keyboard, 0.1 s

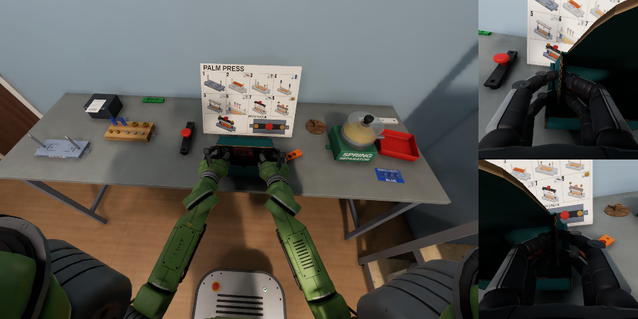R 113 568 431, 0 33 94, 99 13 -4, 0, tips 18 -6 146, 18 7 146, -18 8 147, -18 -6 146. L -72 569 442, 11 34 93, 99 -12 -8, 0, tips 18 7 146, 18 -6 146, -18 -8 146, -18 6 146. Base. Head 3 54. Camera 686, 0 81 58, 100 0 0

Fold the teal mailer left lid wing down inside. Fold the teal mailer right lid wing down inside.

R> thumb 0 -4 2 index 0 5 2 middle 0 6 2 ring 0 -5 2
